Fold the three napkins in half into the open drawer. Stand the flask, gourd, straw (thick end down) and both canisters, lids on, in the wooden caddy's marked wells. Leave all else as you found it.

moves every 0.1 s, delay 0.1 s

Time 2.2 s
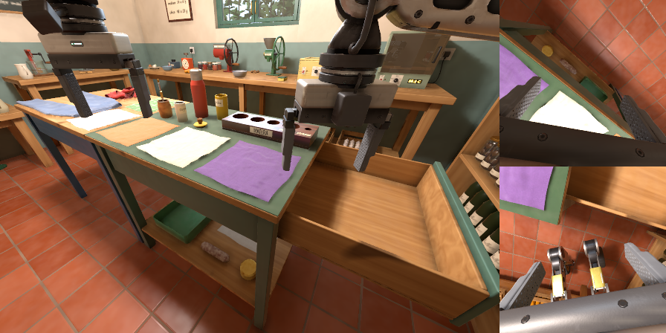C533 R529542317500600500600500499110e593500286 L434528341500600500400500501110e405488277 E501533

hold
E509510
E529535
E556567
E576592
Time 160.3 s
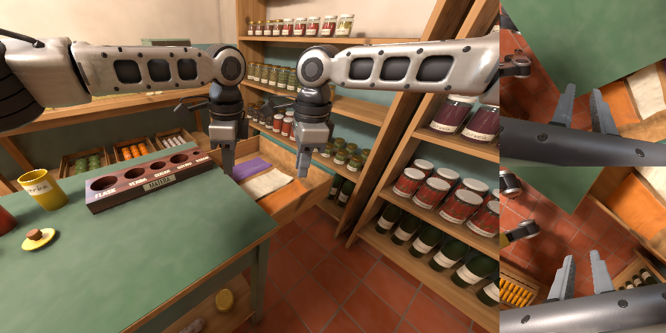C535 R529566340502600500506500600022e583507294 L486566342498600500506500600022e426510304 E503536

hold
hold
hold
E512499
E539499
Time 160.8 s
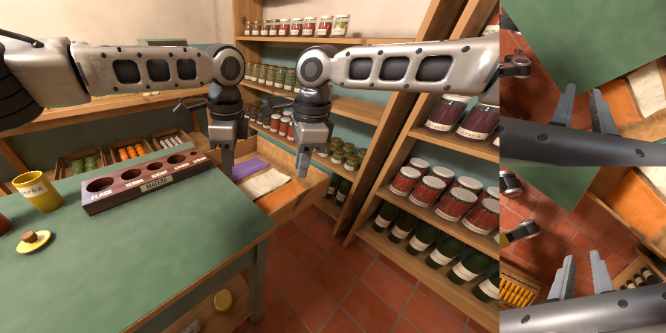C535 R529566340502600500506500600022e583507294 L486566342498600500506500600022e426510304 E503536

E572498
E597497
E604496
E591497
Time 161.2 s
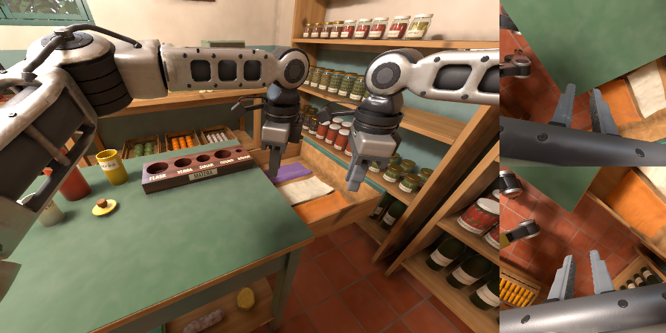C535 R559566326502600499535500594022e598507267 L520566341498600500536500593022e451510322 E520535

E560498
hold
hold
hold
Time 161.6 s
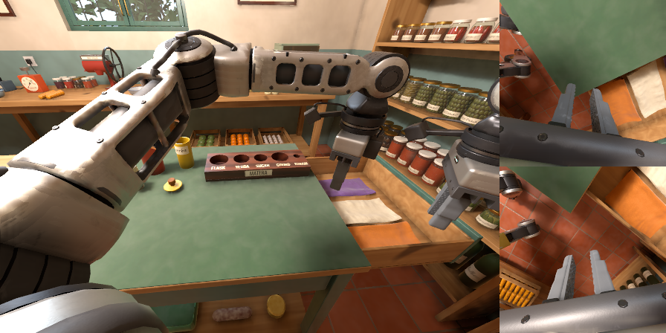C534 R582566307502600498558500581022e604507240 L548566332498600501559500581022e476510332 E535534

hold
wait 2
L497500504500497499540
L494500508501492499540
L490500512501488498540
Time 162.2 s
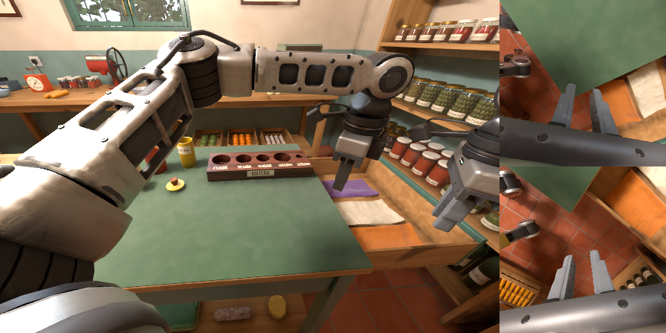C534 R583566307502600498559500581022e604507239 L548566332499600501558500582033e476510332 E535534

L488500515501485497521
L486500517501484497500
L486500518501483497500
L486500518501483497500
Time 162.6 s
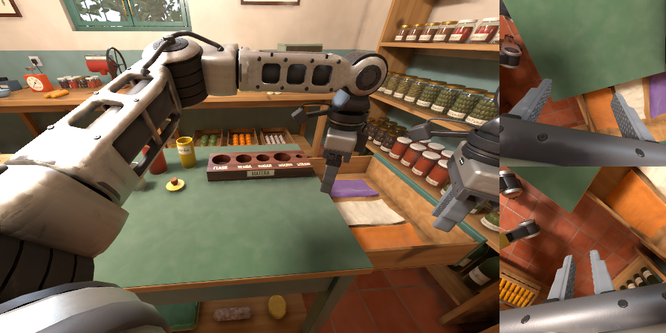C534 R583566307502600498559500581022e604507239 L543566338502600503540497592082e470511334 E535534

L486500517501484497500e483497502
L486500517501484497500
L486499517502483497500
L486500517502483497500
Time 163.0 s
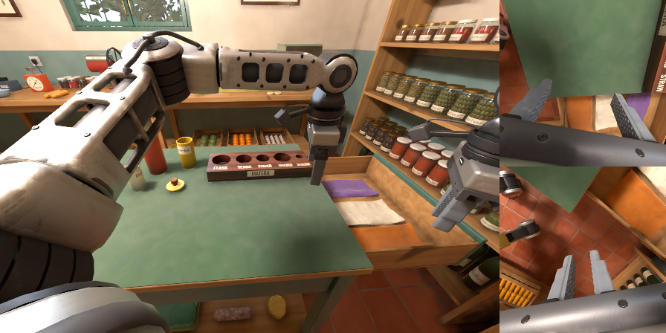C534 R583566307502600499559500581022e604507239 L537566346506600505515494599082e462510335 E535534

L487500517501484497500
L486500518501484497500
L486500518501484497500
L486499517501484497500
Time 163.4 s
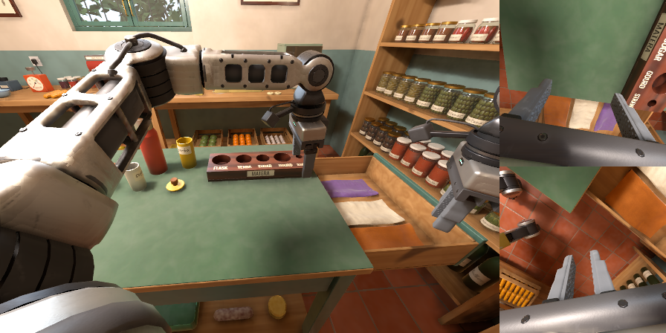C534 R583566307502600498559500581022e604507239 L531566353509599509490492599082e455511335 E535534

L486499517501483497500
L486500518502483497500e488497498
L486500518502484498500
L486500517501484498500
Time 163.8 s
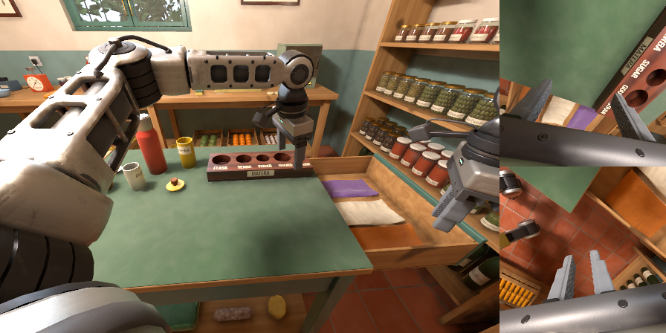C534 R583566307502600498559500581022e604507239 L524566361510599513465491593082e449511335 E535534

L485500517501483497500
L485500518501483497500
L486499518502484497500
L486500518502484497500
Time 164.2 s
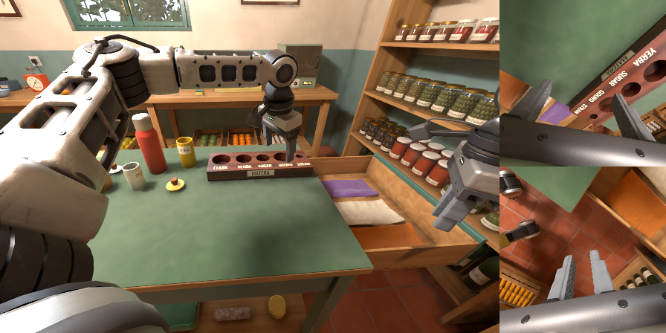C534 R583566307502600498559500581022e604507239 L518566368511598518443492582082e444512335 E535534

L486500517501484497500
L485500517501484497500
L486500517501483497500
L485500518501483497500
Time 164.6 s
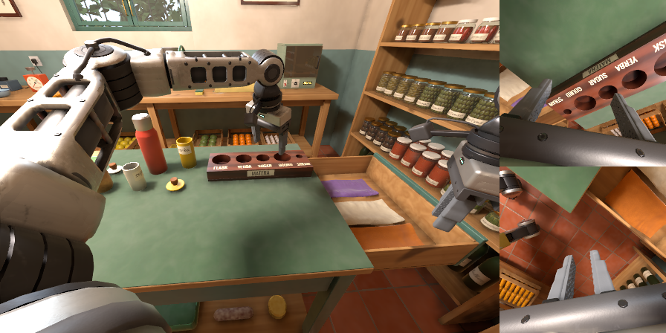C534 R583566307502600498559500581022e604507239 L512565376510597522424493565082e440513334 E535534

L485500518502484497500e494498498
L485500517502484497500
L486499517501484497500
L486500517501483497500
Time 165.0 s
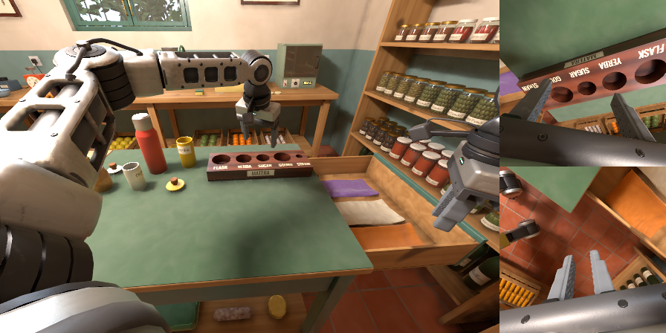C534 R583566307502600498559500581022e604507239 L505565384509596527410496544082e438513334 E535534

L486500517501484497500
L488499514501487498500
L491499510501491499500
L496500505501495499500
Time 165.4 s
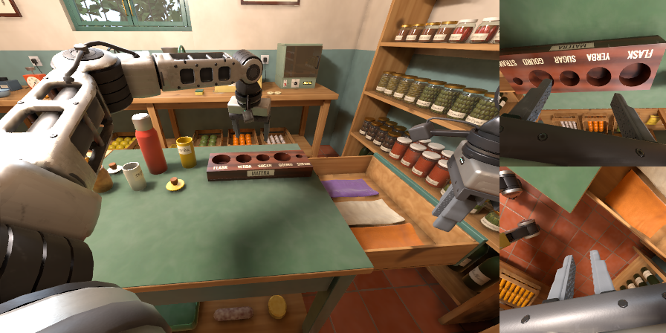C534 R583566307502600498559500581022e604507239 L499565391506595529403499522082e436514334 E535534

hold
hold
hold
hold
L490497501500499500500
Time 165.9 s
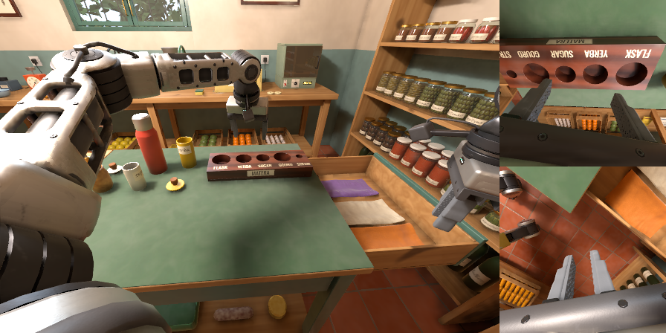C534 R583566307502600498559500581022e604507239 L498565392506595530402500518082e436514334 E535534

L479494502500497500500
L466490503500494500500
L458487503500493500500e473499490
L454486503500492500500
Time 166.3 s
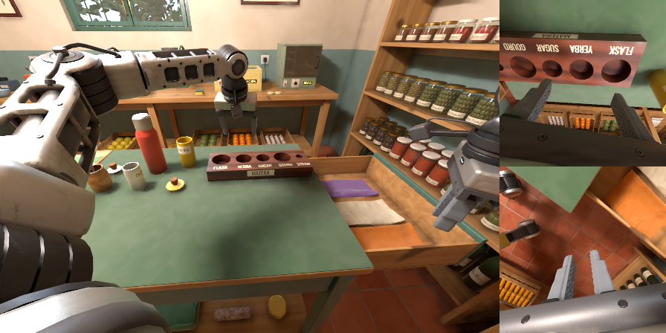C534 R583566307502600498559500581022e604507239 L488562393504595531401500512082e430514332 E535534

L454487504500492501500
L453487504499492501500
L453486504499492500500
L454486504500492500500
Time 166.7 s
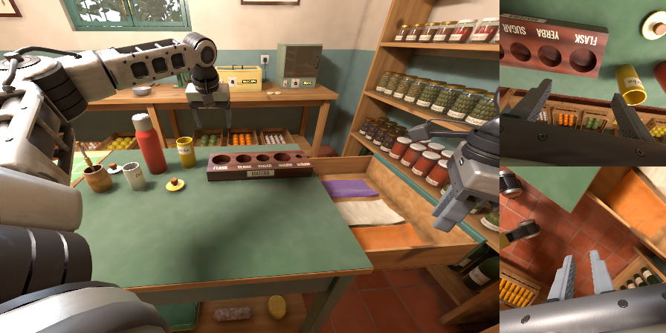C534 R583566307502600498559500581022e604507239 L467556394500595531400500500082e419516327 E535534

L454487504500492501500
L454488504500491501500
L454489505500492500500e486502490
L453492506500492500500
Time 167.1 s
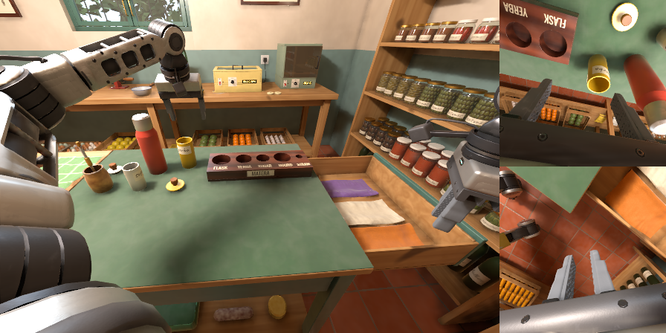C534 R583566307502600498559500581022e604507239 L447551396496595530401500487082e411519323 E535534

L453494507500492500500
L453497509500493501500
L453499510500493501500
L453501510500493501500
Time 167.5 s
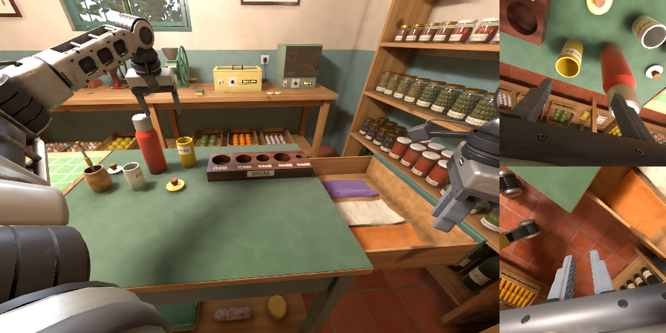C534 R583566307502600498559500581022e604507239 L427549399493595530403500477082e407521320 E535534

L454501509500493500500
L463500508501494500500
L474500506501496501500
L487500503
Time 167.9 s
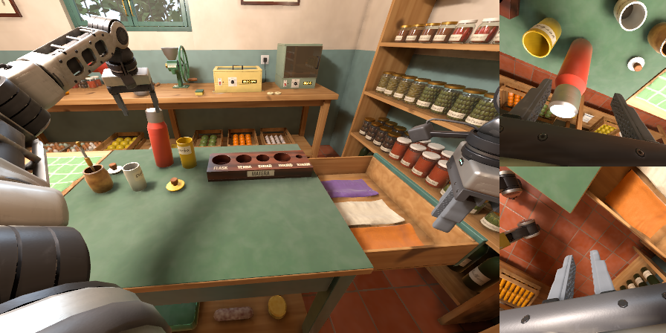C534 R583566307502600498559500581022e604507239 L409549402490595529405500468082e406521319 E535534

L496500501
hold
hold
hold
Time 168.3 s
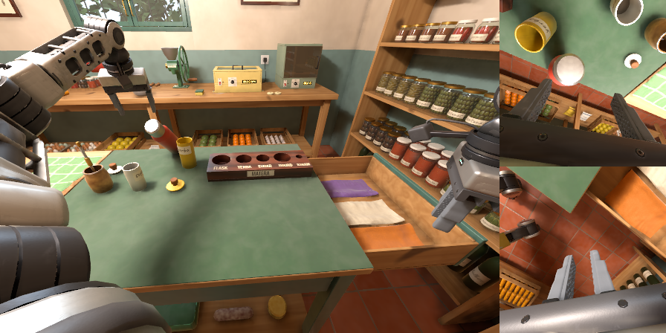C534 R583566307502600498559500581022e604507239 L407549403489595529406500467082e406521319 E535534

hold
hold
L500506499501502499500
L500513498503504498500
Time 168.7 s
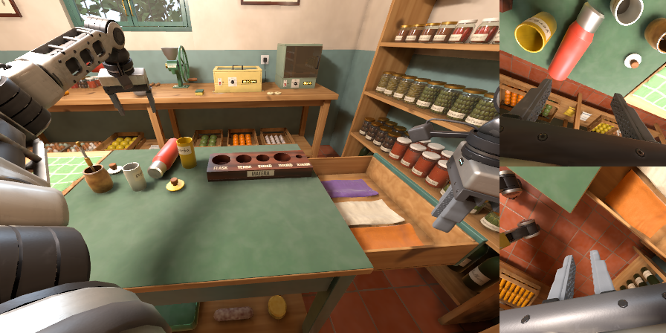C534 R583566307502600498559500581022e604507239 L407549403489595529405500467082e406521319 E535534

L500522496505507497500
L501528494506510496500
L501530493507511495500
L501530494507511495500
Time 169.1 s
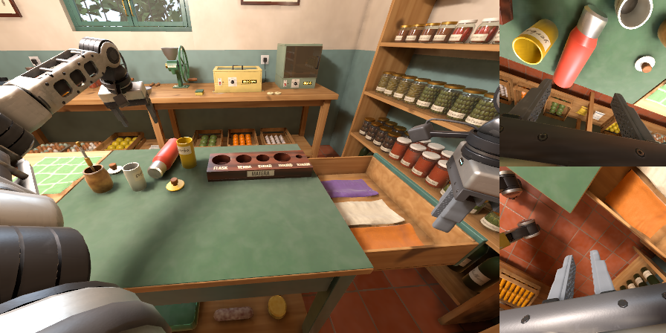C534 R583566307502600498559500581022e604507239 L407559401498593537402506479082e399529314 E535534

L502530494507511495500e486527479
L502530495507510496500e488526480
L502529499506509496500e492518485
L502529503504507497500e496510491
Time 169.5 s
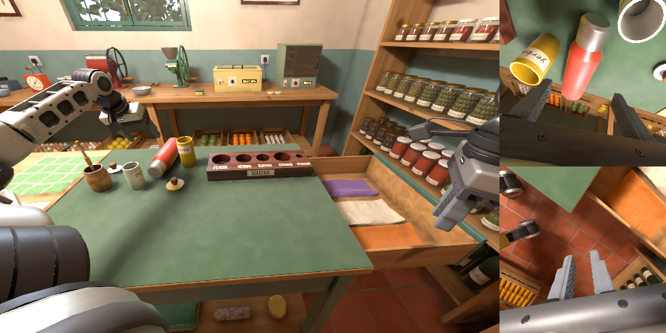C534 R583566307502600498559500581022e604507239 L408572399510588546401514495082e393540305 E535534

L503529508
L504527511
L503521511
L502515508
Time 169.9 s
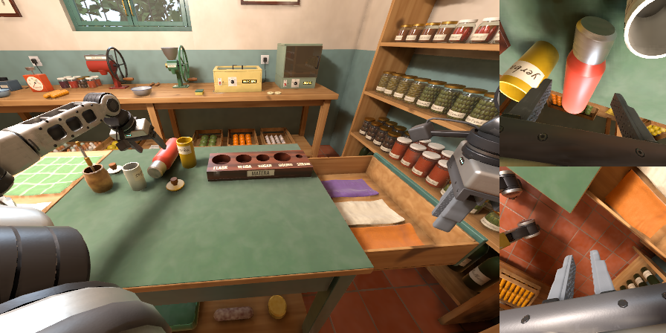C534 R583566307502600498559500581022e604507239 L409584402514587548401516500082e392541304 E535534

L501508504
hold
hold
hold
hold
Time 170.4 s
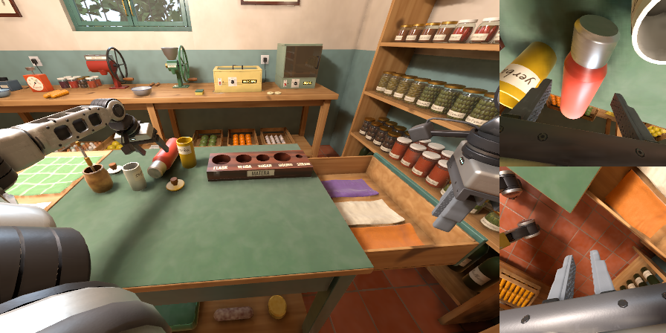C534 R583566307502600498559500581022e604507239 L410587404514587548401516500082e393539306 E535534

L501502502e500495501
L501505504e502493503
L502509505e503493505
L502511507
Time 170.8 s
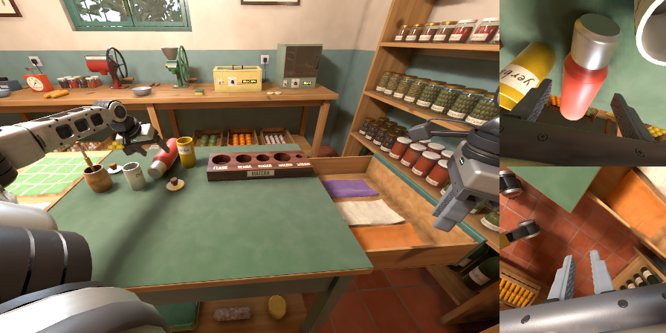C534 R583566307502600498559500581022e604507239 L410589405514587548401516500082e394538307 E535534

L502513507
L502513507
L502512507501500500500
L502511507
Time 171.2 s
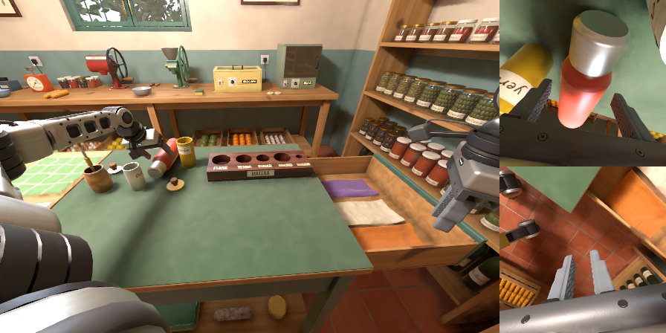C534 R583566307502600498559500581022e604507239 L411594408514587548401516500082e396536310 E535534

L502512507
L502512507
L502513507e509500510
Re500502500 L502512507e508503509
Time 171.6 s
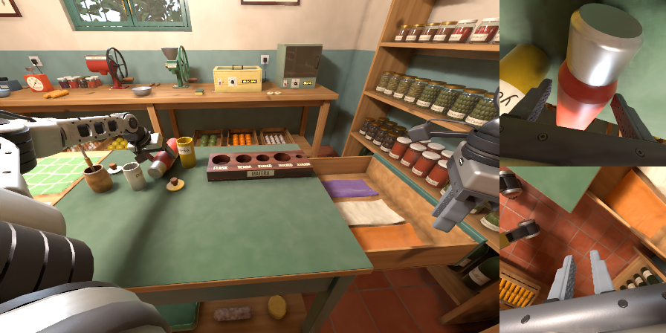C534 R583566307502600498559500581022e604507239 L412599411514586549401516500082e400534314 E535534

L502510506e507502507
L501507504e505500505
L501503502e502501503
hold
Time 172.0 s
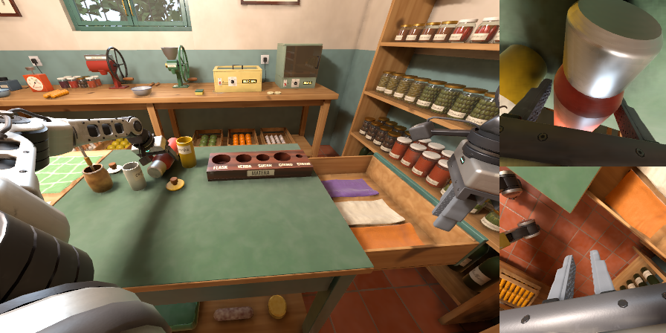C534 R583566307502600498559500581022e604507239 L412603413514586549401516500082e403534318 E535534

L500500500
hold
L500500500500500501460
L500500500500501501460
L500500500500501500460
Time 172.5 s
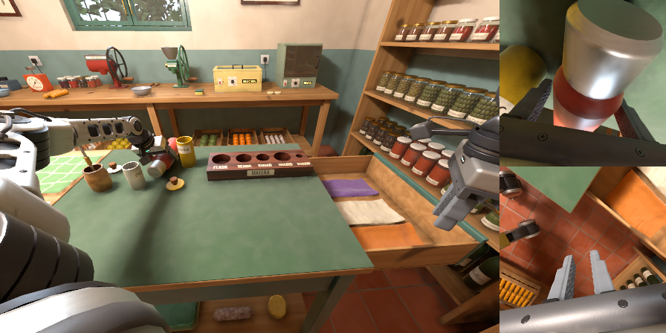C534 R583565307502600498559500581022e604507239 L412602413514586549401515500080e403534318 E535534

L500500500500500500490
L500500500500500500490
L500500500500500500490
hold
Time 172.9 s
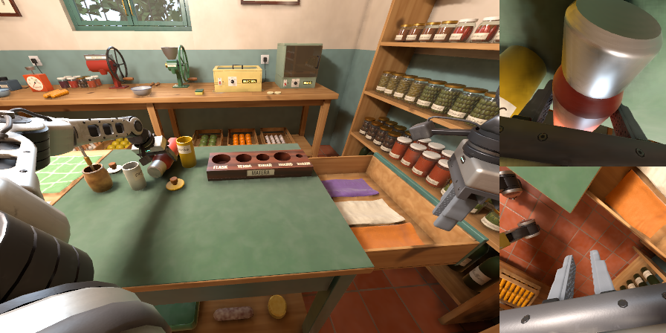C534 R583565307502600498559500581022e604507239 L412602413514586549401515501069e403534318 E535534

hold
L500493500
L500484500
L500473500
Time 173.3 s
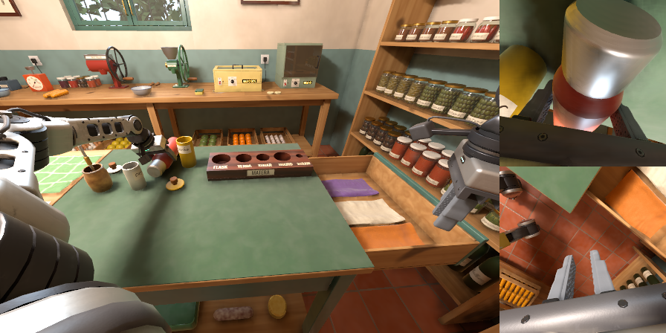C534 R583565307502600498559500581022e604507239 L412601413514587548401515501069e403534317 E535534

L499466500
L499464500
L500465500
L500467499501501501500
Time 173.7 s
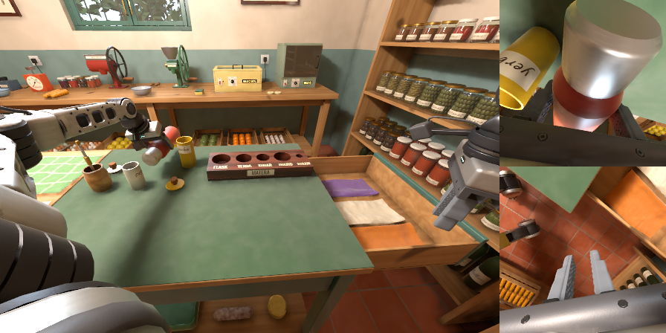C534 R583565307502600498559500581022e604507239 L412587413514587548401515501069e401533315 E535534

L501470498501503503500
L502473497502507507500
L503475496503510511500
L502476494504511513500
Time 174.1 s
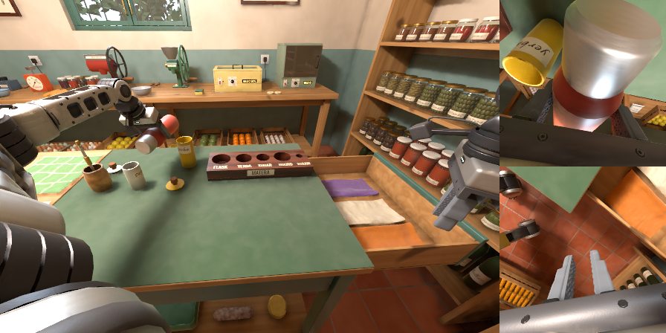C534 R583565307502600498559500581022e604507239 L412575412511587549401508508069e399532314 E535534

L502477494503511513500
L503477494503512512500
L504478495503511511500
L502487497502506507500
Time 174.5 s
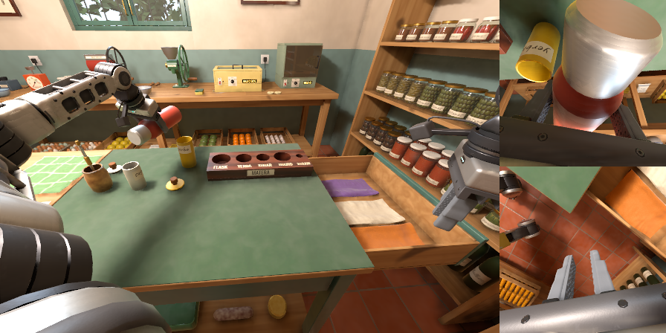C534 R583565307502600498559500581022e604507239 L414565410503586552404488525069e398532312 E535534

L501495499
hold
L500499500
L500498499501501501500
L502490497502506505500
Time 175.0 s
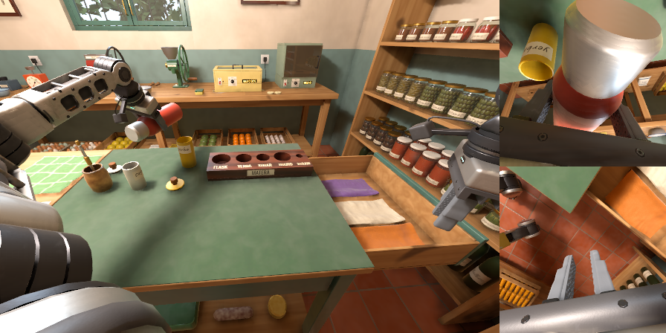C534 R583565307502600498559500581022e604507239 L414563409501585552405484528069e398532312 E535534

L503482495503510509500
L505480495504512512500
L505483495504512512500
L506487496503512511500
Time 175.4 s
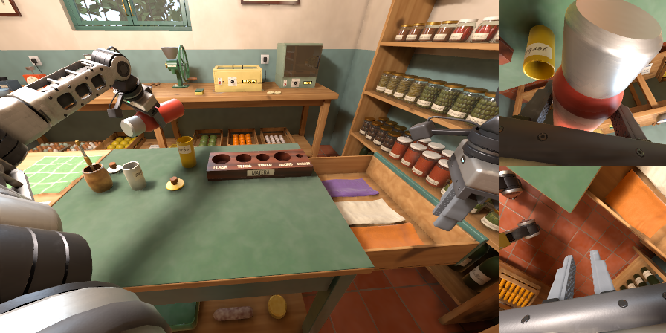C534 R583565307502600498559500581022e604507239 L415558408498583555412472539069e397533311 E535534

L507490496502512511500
L508491496503513511500
L508492496503513510500
L508494496502513510500
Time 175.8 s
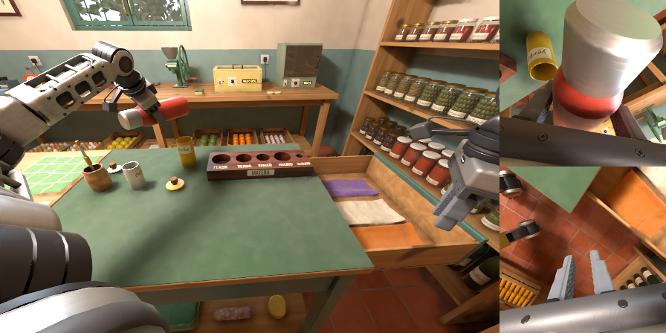C534 R583565307502600498559500581022e604507239 L418553406494580559427456553069e396533310 E535534

L509494496502513510500
L509493496503513510500
L508493496503513510500
L508493496503513510500
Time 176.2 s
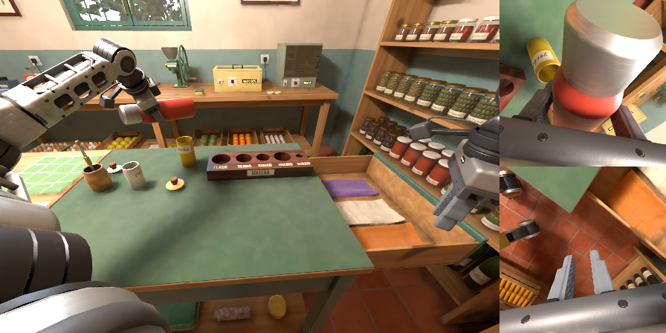C534 R583565307502600498559500581022e604507239 L422551404494578563447444564069e395534309 E535534

L509493496502513510500
L509493496502513510500
L509493497503513510500
L508493497503513510500
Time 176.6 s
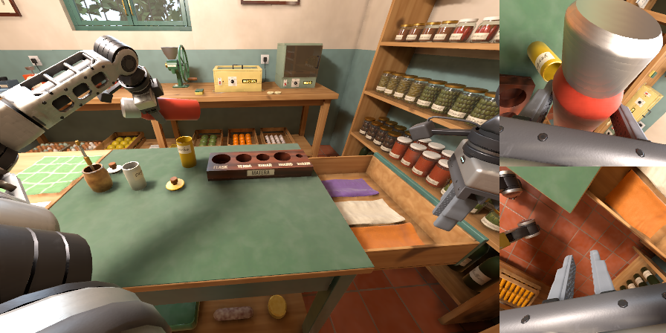C534 R583565307502600498559500581022e604507239 L425548403495575566470436570069e395534308 E535534

L509493496503513511500
L510494496502513511500
L510494497502513510500
L511495498503513510500
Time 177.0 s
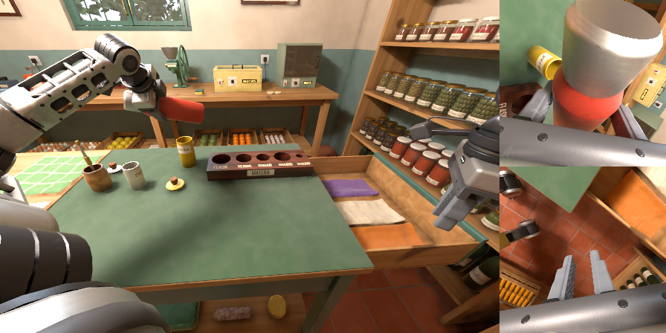C534 R583565307502600498559500581022e604507239 L429546401497572570495430572069e394535308 E535534

L511497498503512511500
L512498499503512512500
L513499500503511512500
L514500500503511512500
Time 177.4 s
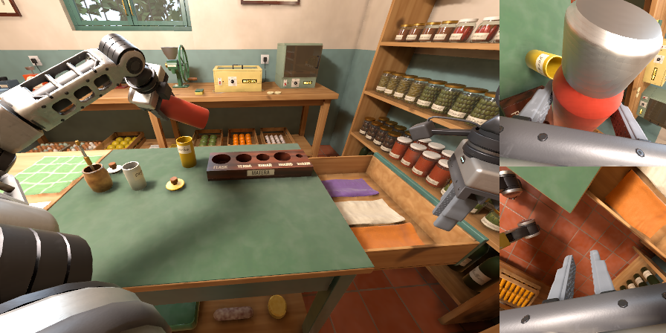C534 R583565307502600498559500581022e604507239 L434544401498569573521429567069e395534308 E535534

L513500500503511512500
L513500500503511512500
L513500501503511512500
L514499501503512512500
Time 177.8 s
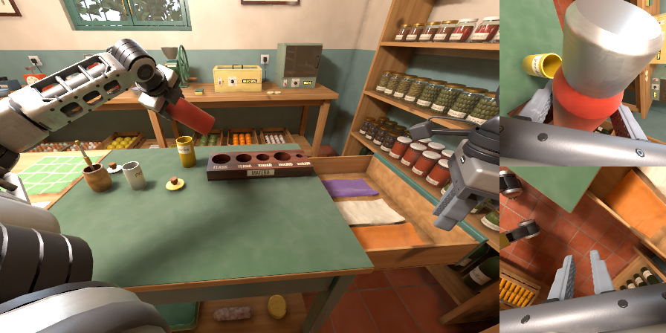C534 R583565307502600498559500581022e604507239 L440545401498565576544433559069e395534309 E535534

L514499500503512512500
L514500500503511512500
L514500500503511512500
L513500500504511512500
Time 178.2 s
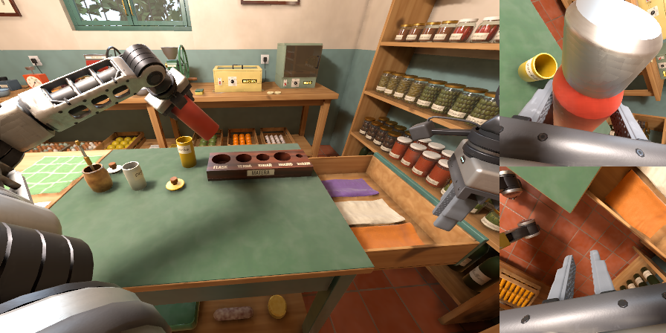C534 R583565307502600498559500581022e604507239 L446545401499562579566441547069e397533310 E535534

L513500500503511512500
L514501501503511512500
L516502502503511512500
L516504503504511513500
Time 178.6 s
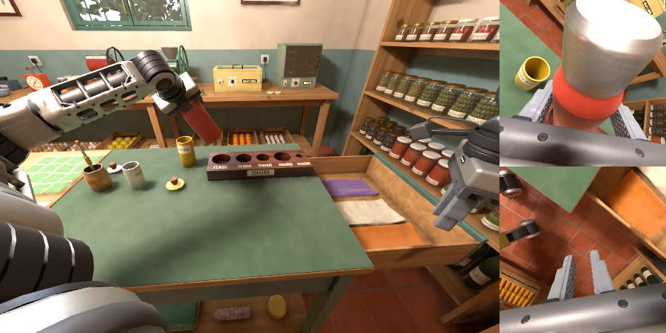C534 R583565307502600498559500581022e604507239 L452546402502558581582453532069e398532312 E535534

L516505504504510513500
L516506505504509513500e508494507
L517506506504510513500e509493508
L517507506504510513500e509494508
